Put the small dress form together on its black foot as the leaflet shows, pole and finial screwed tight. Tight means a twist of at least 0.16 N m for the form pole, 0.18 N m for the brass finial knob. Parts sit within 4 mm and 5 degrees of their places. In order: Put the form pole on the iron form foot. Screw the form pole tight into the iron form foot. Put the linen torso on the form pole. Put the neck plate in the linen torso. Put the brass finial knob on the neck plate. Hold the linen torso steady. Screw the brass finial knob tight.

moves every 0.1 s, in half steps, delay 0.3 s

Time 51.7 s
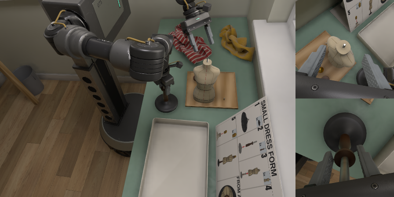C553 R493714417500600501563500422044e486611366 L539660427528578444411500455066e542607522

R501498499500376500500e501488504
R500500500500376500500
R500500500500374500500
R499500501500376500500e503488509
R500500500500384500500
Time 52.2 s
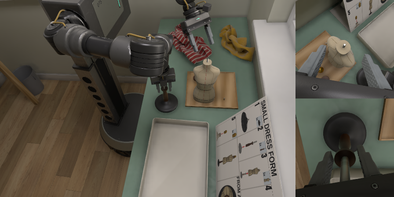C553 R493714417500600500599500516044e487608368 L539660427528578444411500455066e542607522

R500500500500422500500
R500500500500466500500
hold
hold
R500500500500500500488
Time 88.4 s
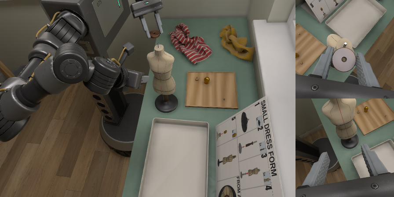C553 R475638376527575561591501458059e395604322 L491635423521580443406501467041e513557506

L503500489
L501500490
L503500489
L504502490
L504502490
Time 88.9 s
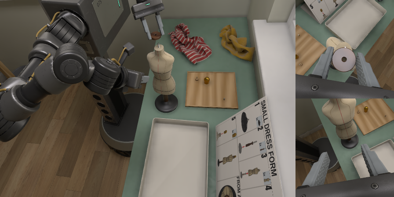C553 R475638376527575561591501458059e395604322 L492635420521580443406501467041e513558504

L503502492
L504500490
L504500490
L503500489
L501500490
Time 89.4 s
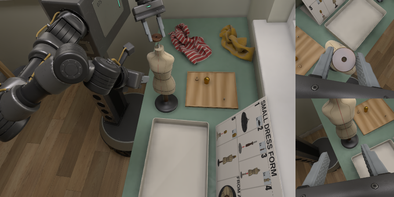C553 R475638376527575561591501458059e395604322 L493635418521580443406501467041e514559503

L501500490
L503504492
L501508496
L500510500
L500510503
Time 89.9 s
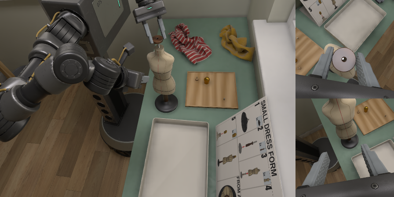C553 R475638376527575561591501458059e395604322 L494636415521580443406501467041e513560501

L500510503
L501510501
L500512500
L500512500
L500510500
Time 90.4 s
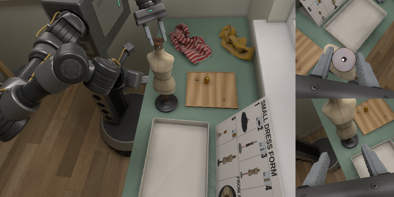C553 R475638376527575561591501458059e395604322 L494638415521580443406501467041e514561500

L501510501
L500510500
L500512500
L500510500
L499512501
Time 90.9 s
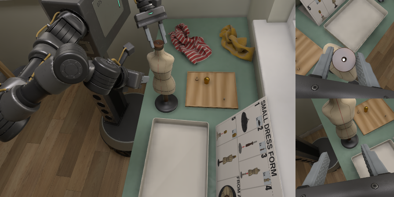C553 R475638376527575561591501458059e395604322 L494640415521580443406501467041e515563499

L499510501
L499512501
L501508501
hold
L500500500
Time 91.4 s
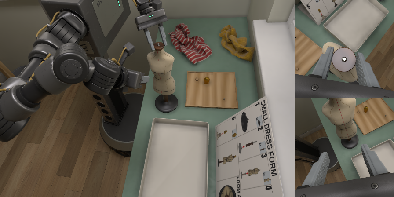C553 R475638376527575561591501458059e395604322 L494643414521580443406501467041e515564497

hold
hold
hold
hold
hold
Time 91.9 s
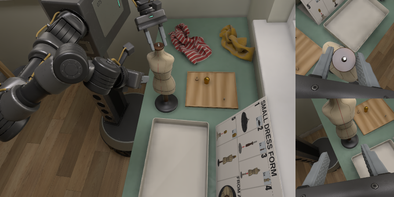C553 R475638376527575561591501458059e395604322 L494643415521580443406501467041e515565497

L500500500500500500523
hold
hold
hold
L500494503
L499480510
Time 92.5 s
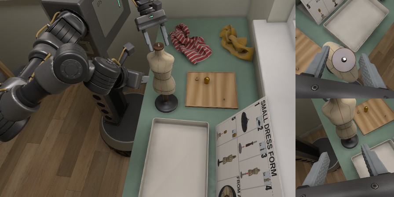C553 R475638376527575561591501458059e395604322 L494644414521580443406501467062e515565497

L496462518
L493444527
L494440534
L501458538500498500500
L514492543500496500500
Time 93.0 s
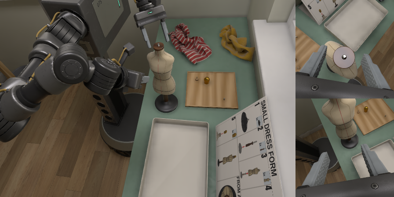C553 R475638376527574561591501458059e395604322 L493639417521580443406501467064e515562500

L529530550500494500500
L541558558501494501500
L551578563499492501500
L555586564499492501497e551554531
L556592563500492500500
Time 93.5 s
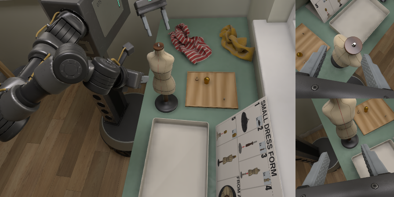C553 R475638376527574561591501458059e395604322 L496636427523579443407501464064e516558509

L556592554500492500500
L558596547500490500500
L559598540500490500500
L561600536500490500500
L561602530500490500500e544606538
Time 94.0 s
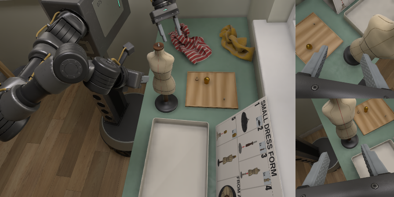C553 R475638376527575561591501458059e395604322 L509657441526579444409500458061e529572517

L561602524500490500497e536608543
L562604517499492499500e531616545
L562604512499492499500
L561604507499492499500
L561604505500492500500
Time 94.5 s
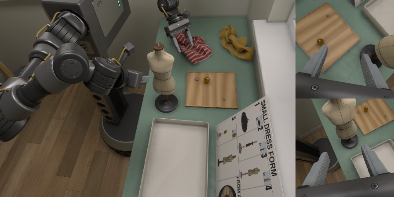C553 R475638376527575561591501458059e395604322 L524682449530579447413500451060e541597526

L559604503500492500500e498600538
L558598502499492499500e494586531
L551586500497492500500e493570524
L538564499497494500500
L525540497
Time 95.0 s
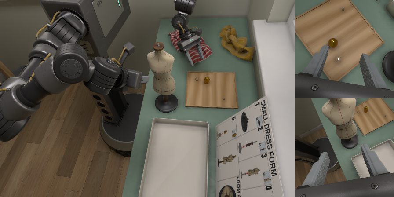C553 R475638376527575561591501458059e395604322 L538707451534580449417500445058e544625537

L513516499
L504504499
hold
hold
hold
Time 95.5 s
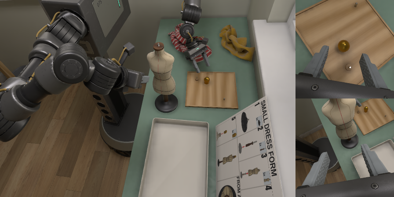C553 R475638376527575561591501458059e395604322 L546720451535579450419500442058e542636541

hold
L504512493500500500497
L509528486500500500495
L516548476
L520560472
L520556472500500497500
L516546479
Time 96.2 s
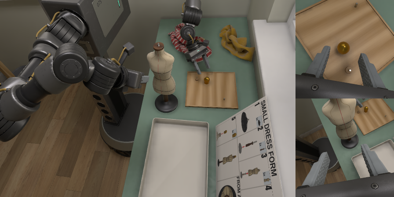C553 R475638376527575561591501458059e395604322 L547723449535579450419500442053e542638539

L509534483
L507526487
hold
hold
L501500501
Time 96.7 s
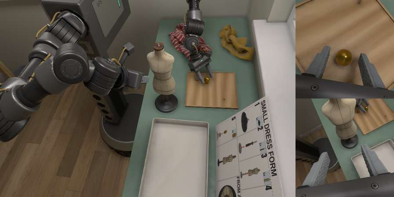C553 R475638376527575561591501458059e395604322 L551735443536579450419501442053e539647533

L501500501500500500460
L501502501500500500460
L500500500500500500460
L500500500500500500460
hold
L500500500
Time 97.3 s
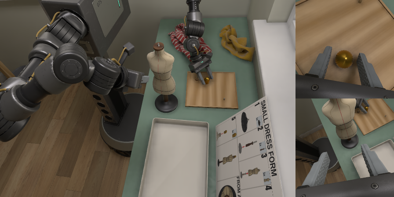C553 R475638376527575561591501458059e395604322 L551736443536579450418501442033e539648532

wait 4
L500480500
L497458500
L487428501e516448507
L470412507500502500500e517438509
L453398510500506500500e517428509
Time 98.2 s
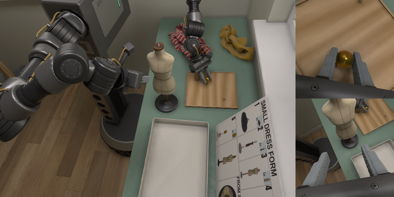C553 R475638376527575561591501458059e395604322 L551735443536579450418501442028e539648532

L438396514501508501500
L431396512501508501500
L428396512501508501500
L429394508500508500500e503406469
L431394504500508500500e497396458
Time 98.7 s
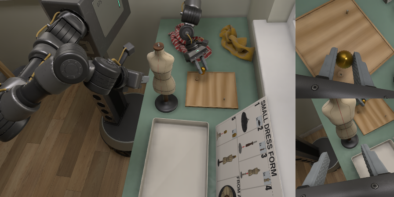C553 R475638376527574561591501458059e395604322 L543714444535578448417500445028e543633535

L431394498501508501500e489384446
L429394494501508501500e479378442
L429392488503510500500
L431394484501510499500
L434392478500508500500
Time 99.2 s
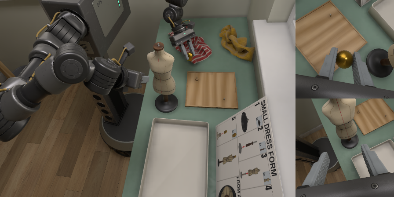C553 R475638376527575561591501458059e395604322 L525686446530578446413500451028e542605525

L435392474500508500500
L438394468501508501500
L439396464501508501500e439398481
L441396460500508500500
L444396457500510500500
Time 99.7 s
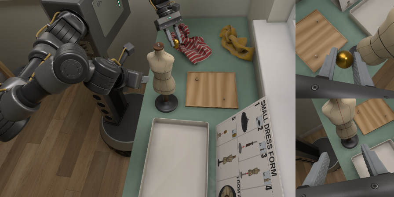C553 R475638376527575561591501458059e395604322 L510663441527578444410500456028e534582516

L445402456500510500500
L452410457500508500500
L463436460500506500500
L478462463
L490496467499502501500
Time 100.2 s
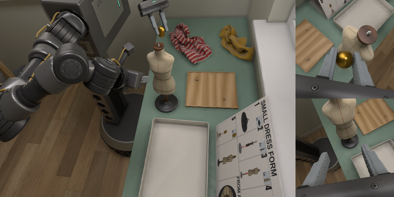C553 R475638376527574561591501458059e396604322 L496638432523579443407500463028e520561512

L500514472
L504516484
hold
hold
hold
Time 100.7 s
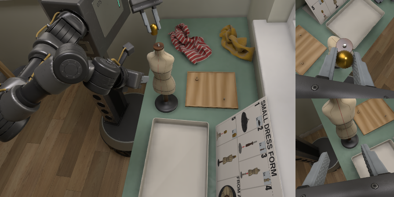C553 R475638376527575561591501458059e395604322 L491630423521579442406500466028e515558507

L499500501
hold
L501500499
L501500496
L503500492
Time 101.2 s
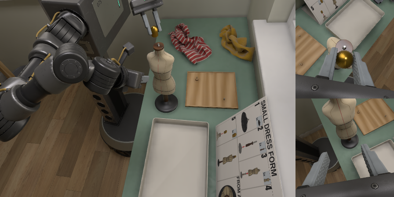C553 R475638376527575561591501458059e395604322 L491631422521579442406500466028e515558506

L501502490
L503502489
L504502490
L506500489
L504500490
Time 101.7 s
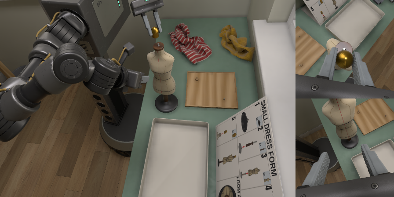C553 R475638376527575561591501458059e395604322 L492631421521579442406500466028e515559505

L503502489
L503502489
L503502489
L504500490
L504500490
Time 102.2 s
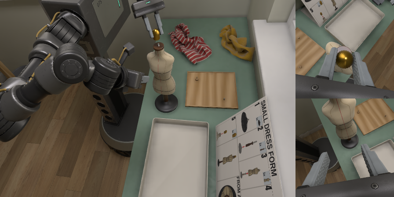C553 R475638376527575561591501458059e395604322 L493632418521579442406500466028e515560504

L504500490
L503502492
L501504493e496498496
L500508497
L500510500
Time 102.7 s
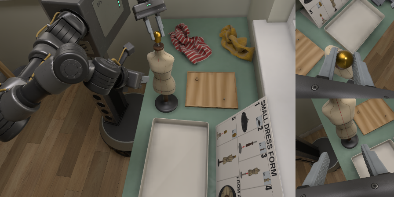C553 R475638376527575561591501458059e395604322 L494632415521579442406500466028e515561502

L499510501
L500510503
L501510501
L500510500
L500510500
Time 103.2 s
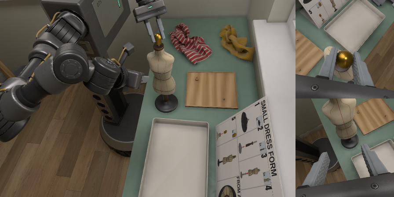C553 R475638376527575561591501458059e395604322 L494634414521579442406500466028e515562501

L499510501
L499510501
hold
L500506500
hold
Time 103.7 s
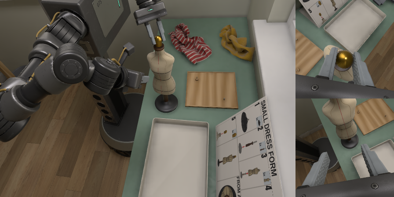C553 R475638376527575561591501458059e395604322 L494637414521578442406500466028e516563500

hold
L500500500500500500500
hold
hold
hold
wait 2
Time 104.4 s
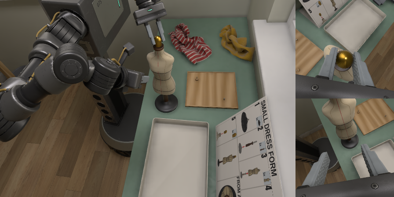C553 R475638376527575561591501458059e395604322 L494637414522578442406500466028e515563500

hold
hold
L500500500500500500524
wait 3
R500498503499498499500 L500496503
R504488510492492494500 L497484508
R508476520483480491500 L497470517
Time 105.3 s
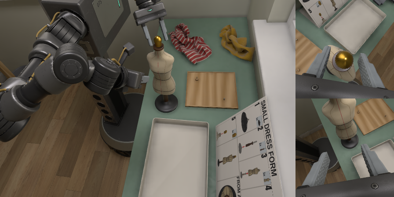C553 R475638376527575561591501458059e395604322 L494637414522578442406501466052e515563499

R515462535472466486500 L494450525
R522452548462454481500 L494442534500500500503
R527452555458446480500 L497456537497502500500
R528454560456442481500e587398537 L503480534494506500508
R529464561458438483500e580388553 L510510535487510501500
